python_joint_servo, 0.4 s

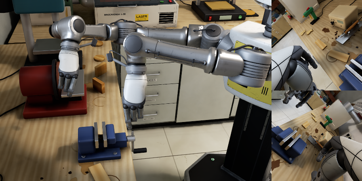R joints 67 67 -38 61 -80 75 128, 737 -399 1037, 19 -9 -98, 59 81 4, 15, tips 16 29 122, 18 73 124, 7 46 80, -11 43 71. L joints 112 8 -78 39 -98 100 -86, 671 -151 1032, -13 -12 -98, -71 -68 18, 39, tips 12 -13 134, 16 -89 135, 7 -47 80, -11 -43 71. Torso joints 604. Camera 1200 404 1645, -59 -59 -55, -71 70 1
right.servo_j([1.166, 1.176, -0.669, 1.062, -1.397, 1.311, 2.231])
right.gripper.move(0.015)
right.move_thumb(0.016, 0.029, 0.122)
right.move_index(0.018, 0.073, 0.124)
right.move_middle(0.007, 0.046, 0.080)
right.move_ring(-0.011, 0.043, 0.071)
left.servo_j([1.951, 0.140, -1.370, 0.680, -1.717, 1.750, -1.495])
left.gripper.move(0.039)
left.move_thumb(0.012, -0.013, 0.134)
left.move_index(0.016, -0.089, 0.135)
left.move_middle(0.007, -0.047, 0.080)
left.move_ring(-0.011, -0.043, 0.071)
torso.move(0.604)

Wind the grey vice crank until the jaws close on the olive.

finish()
